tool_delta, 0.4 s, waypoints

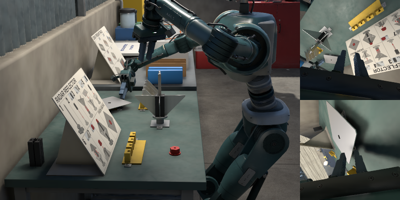R -148 621 2137, -20 50 -84, 11 86 49, 22. L -23 321 1579, -20 94 27, -81 0 -59, 22. Base. Camera 664, -1 29 96, 100 2 0

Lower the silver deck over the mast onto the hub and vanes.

R500502528500500500500 L500500500 B500500500
